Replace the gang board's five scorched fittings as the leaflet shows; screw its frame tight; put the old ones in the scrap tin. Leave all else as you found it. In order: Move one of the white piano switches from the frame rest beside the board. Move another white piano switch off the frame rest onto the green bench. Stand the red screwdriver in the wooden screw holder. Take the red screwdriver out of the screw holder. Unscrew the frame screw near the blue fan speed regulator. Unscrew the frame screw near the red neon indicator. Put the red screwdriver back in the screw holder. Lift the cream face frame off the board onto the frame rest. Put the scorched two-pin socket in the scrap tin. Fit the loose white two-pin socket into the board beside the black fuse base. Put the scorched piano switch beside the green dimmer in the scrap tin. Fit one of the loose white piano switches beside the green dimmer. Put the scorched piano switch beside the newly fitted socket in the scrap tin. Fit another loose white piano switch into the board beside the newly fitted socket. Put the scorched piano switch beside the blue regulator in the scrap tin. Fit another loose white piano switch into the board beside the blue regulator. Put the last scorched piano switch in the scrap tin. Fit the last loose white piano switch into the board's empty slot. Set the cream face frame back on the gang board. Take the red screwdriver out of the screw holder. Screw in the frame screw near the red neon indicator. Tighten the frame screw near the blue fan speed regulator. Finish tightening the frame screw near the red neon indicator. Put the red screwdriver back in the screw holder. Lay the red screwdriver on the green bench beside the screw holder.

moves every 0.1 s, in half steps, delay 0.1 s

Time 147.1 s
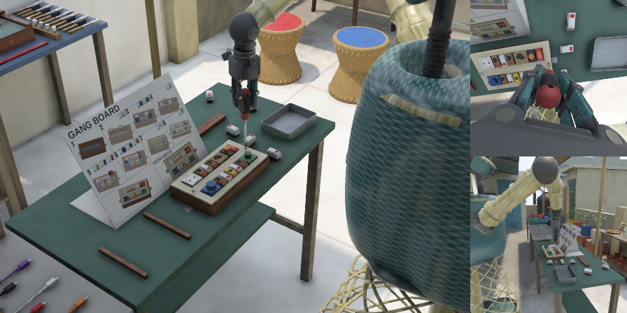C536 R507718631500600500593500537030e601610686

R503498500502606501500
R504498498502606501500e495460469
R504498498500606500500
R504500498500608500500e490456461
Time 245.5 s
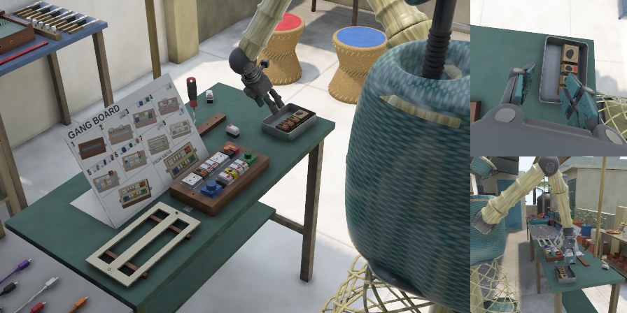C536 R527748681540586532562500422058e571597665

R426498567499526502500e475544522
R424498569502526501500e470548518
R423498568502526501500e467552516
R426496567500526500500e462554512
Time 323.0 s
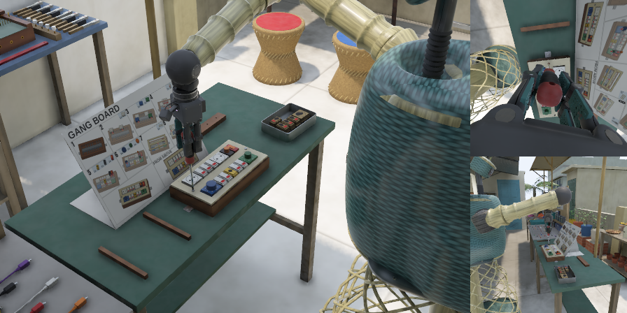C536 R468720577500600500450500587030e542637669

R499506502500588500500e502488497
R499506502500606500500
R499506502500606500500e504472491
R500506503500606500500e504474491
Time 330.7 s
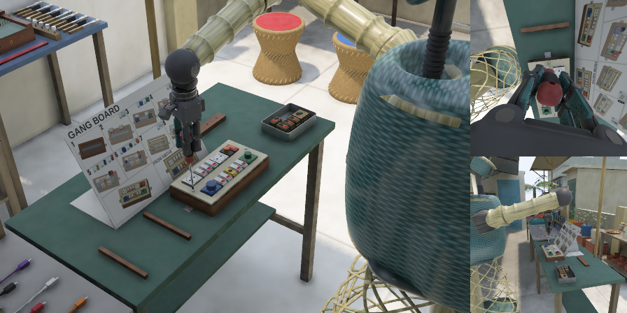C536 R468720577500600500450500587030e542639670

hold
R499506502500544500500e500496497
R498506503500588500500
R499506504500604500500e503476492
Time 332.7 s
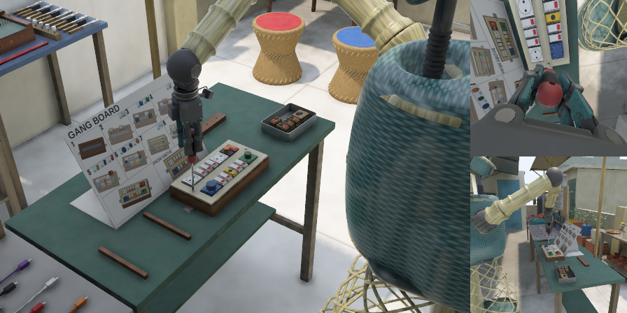C536 R469720579500600500535500406030e545608654

R497506498502612501500e500450451
R498506499502612501500
R497506500502614501500e503446436
R498506499503614500500e502446431
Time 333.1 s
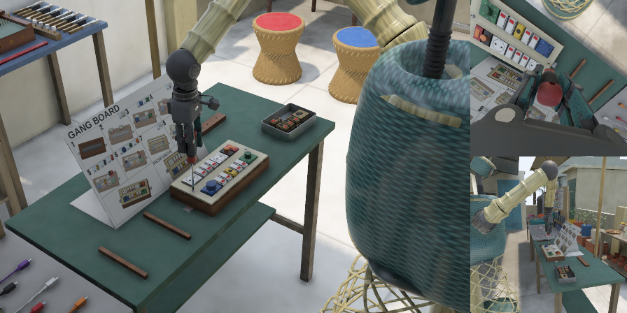C536 R469720578501600499455500411030e546597644

R498506499504612501500e501446422
R500506500504612501500
R500506500504614501500e501448408
R499506502504614498500
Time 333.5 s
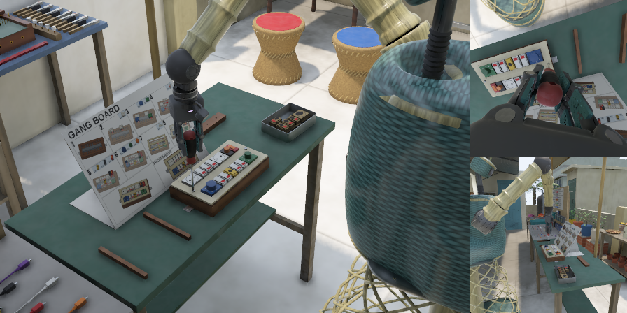C536 R468720578500600498403500474030e547587630

R499506502504612498500e497458400
R502506501504612498500
R503506500504612498500e497466393
R503504500504600498500
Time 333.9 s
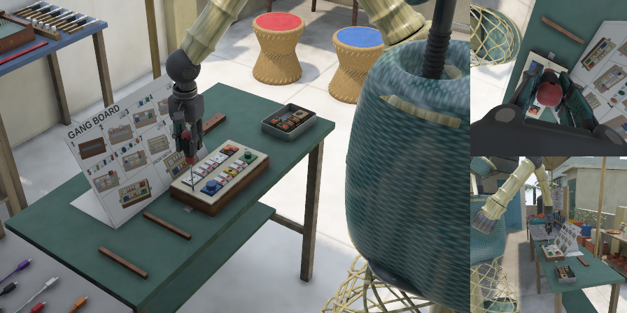C536 R468720578499600498416501555030e548577611

R501496498503558495500
R503488500502508497500e504490466
R502490501501456498500e503498507
R500494500500422500500e501510550
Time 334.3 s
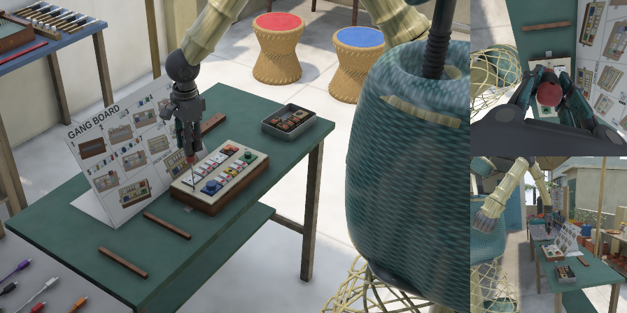C536 R468719578500600499447501585030e549573598

R499498502500404500500
R500502503500394500500e497530591
R500500500497390500500
R500498500497390500500e498542594
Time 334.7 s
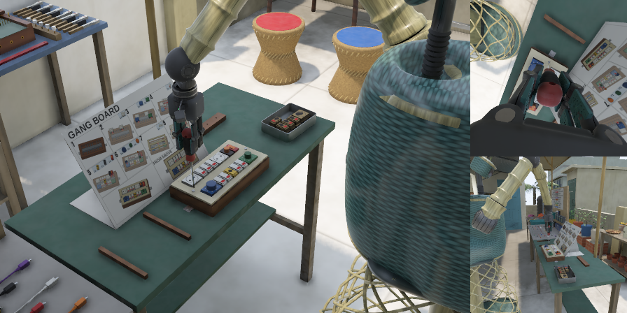C536 R468718578500600501405500532030e549577612

R500498500500390500500e498544587
R500500500500390500500
R500500500500390500500e495552577
R500500500498390499500
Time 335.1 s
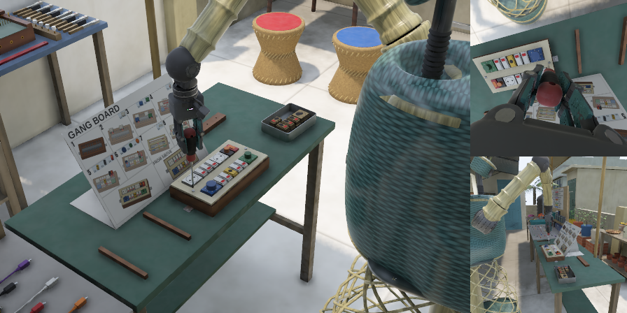C536 R468718579500600500413500451030e548586630

R500500500498390499500e494554567
R498500499500388500500e493554561
R498500499500388500500
R500500500500390500500e494552550
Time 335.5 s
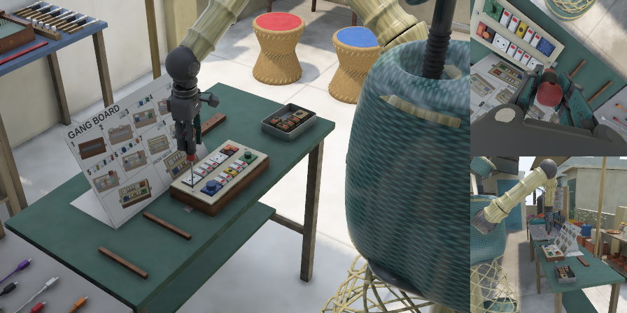C536 R468718579500600500478500402030e547598645

R500500500499390502500
R501502498500390500500e496552541
R500500497500390500500
R500500497500392500500e494548533
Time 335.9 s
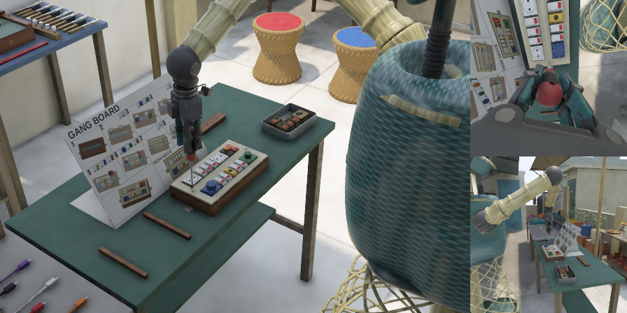C536 R468718579500600500557501418030e546609655

R501498498500394500500
R500500500500394500500e496544527
R500500500500394500500
R501502498500396500500e495542521
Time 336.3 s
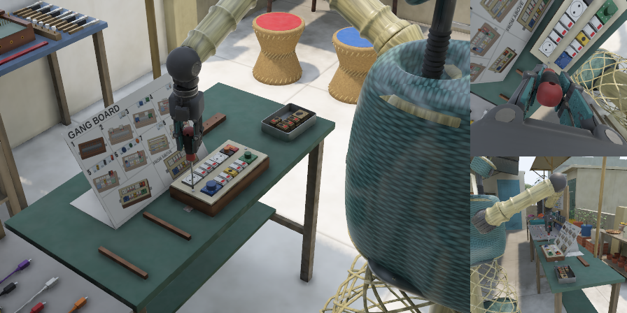C536 R468718578499600500599501485030e545619662

R500500497500396500500
R501500498500394500500e495538518
R501500498500394500500
R501500498500394500500e496538517
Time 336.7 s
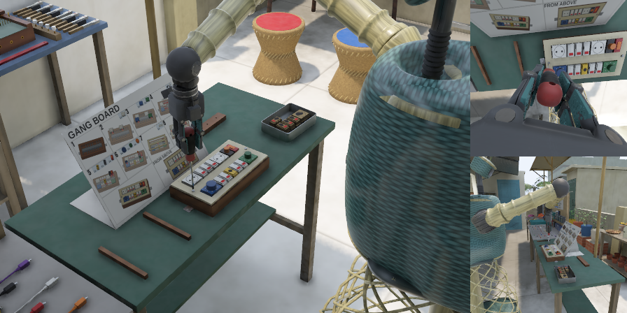C536 R468718578500600500580500560030e544627666

R501500498500394500500
R501500498500394500500e496534512
R501500498500394500500
R502500501500394500500e498530510
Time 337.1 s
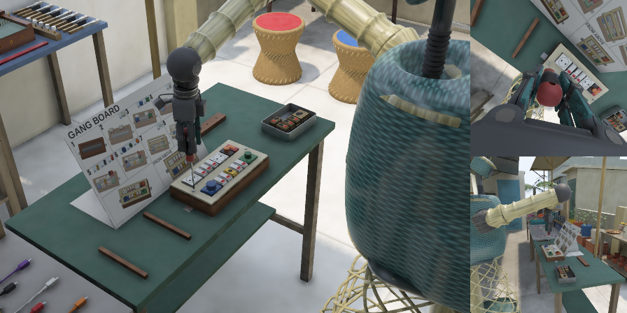C536 R469718578500600500513501599030e543634669

R502498501500404500500
R501500498500444500500e498518506
R500500497500482500500
hold
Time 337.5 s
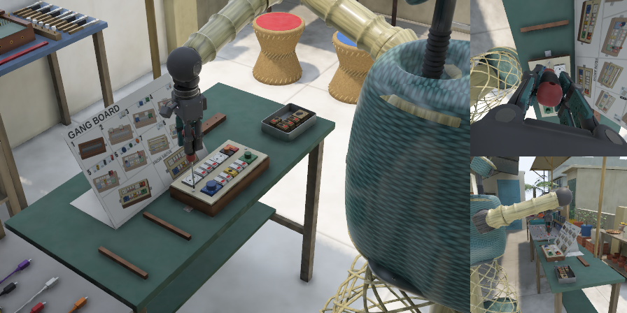C536 R469718578500600499451501587030e543639671

R500500500
hold
R498500499
R494504498500498500500
R495512497
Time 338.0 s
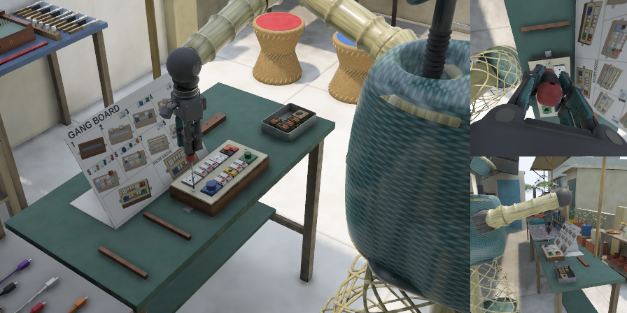C536 R469719578500600499450501587030e543640671

R498514499
R500508500
hold
hold
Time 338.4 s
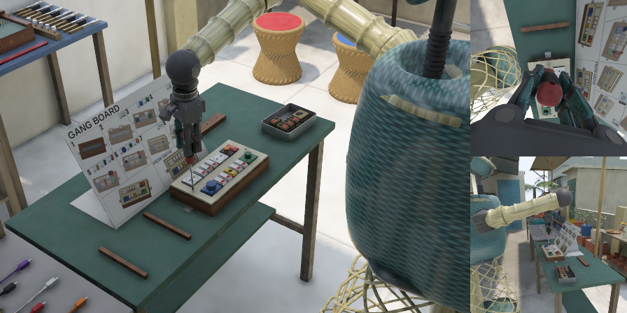C536 R468720578500600499450501586030e542640670

R500506500501544498500e500494497
R499506502500590500500
R499506502500606500500e503476492
R499506502501606498500
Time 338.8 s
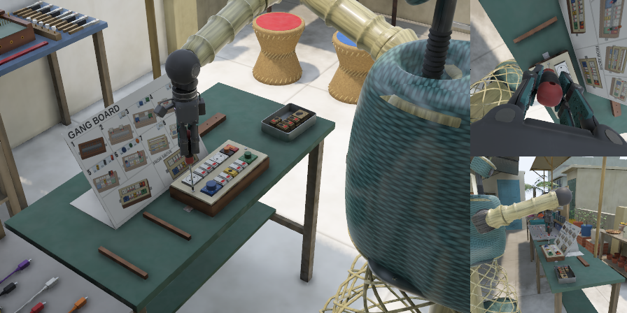C536 R468720578500600499490501599030e542638670

R500506503501608498500e502472490
R502504501500608500500e504472491
R504504501502606501500e502470487
R503504500500606500500
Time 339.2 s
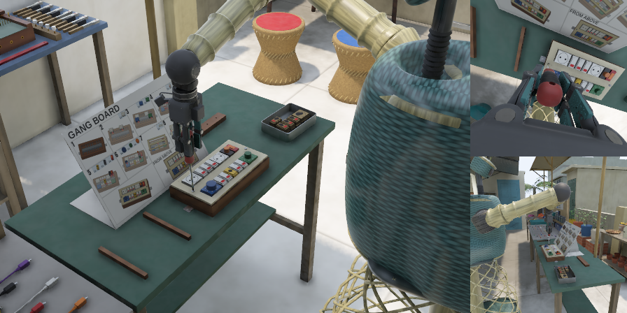C536 R468720579499600499564501577030e543632668

R502504501501608498500e503468485
R501504498501608498500
R503504500500606500500e503466482
R503504500500606500500
